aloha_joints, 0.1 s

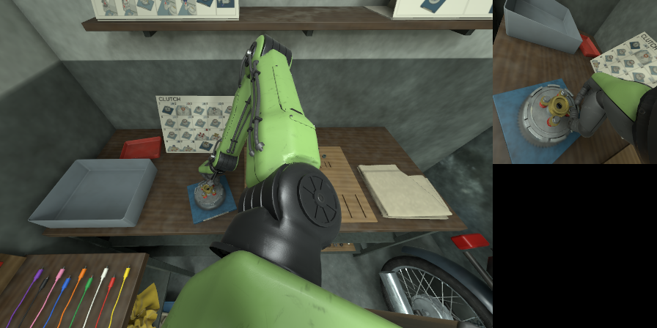R joints -60 115 127 -44 125, 369 -350 99, -7 1 -100, 98 -20 -7, 5, tips 18 33 106, 18 61 108, 6 44 74, -10 40 66. Torso joints 806. Base. Head -66 52. Camera 80 -69 704, 25 -56 -79, -91 -41 0
[-1.052, 2.001, 2.212, -0.761, 2.174, 0.05, 0.018, 0.033, 0.106, 0.018, 0.061, 0.108, 0.006, 0.044, 0.074, -0.010, 0.040, 0.066, 0.806, 0.000, 0.000, 0.000, -1.153, 0.909]

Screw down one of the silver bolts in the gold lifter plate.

[-1.043, 1.986, 2.215, -0.763, 2.159, 0.05, 0.018, 0.032, 0.106, 0.018, 0.061, 0.108, 0.006, 0.044, 0.074, -0.010, 0.040, 0.066, 0.802, 0.000, 0.000, 0.000, -1.152, 0.909]
